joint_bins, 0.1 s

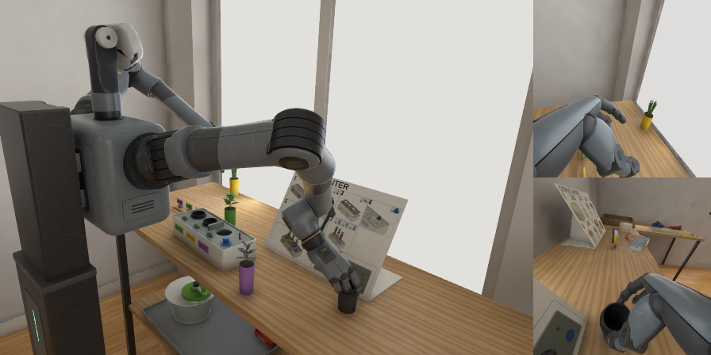R joints 91 99 -124 118 -130 74 -6, 411 -481 73, 43 -13 -89, -39 -92 -6, 30, tips 16 13 124, 26 74 125, 6 45 64, -13 42 58. L joints 121 61 -128 118 -125 75 5, 570 235 212, 70 -9 -71, -13 -99 0, 41, tips 17 -7 124, 27 -85 125, 6 -44 74, -13 -40 67. Torso joints 658. Camera -349 -885 616, 71 65 -29, 68 -73 3

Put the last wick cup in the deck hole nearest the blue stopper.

131 133 130 132 129 132 123 41 128 128 128 128 128 128 128 128 128 128 128 128 128 128 128 128 128 128 128 108 128 128 128 128 128 128 128 128 128 128 128 128 128
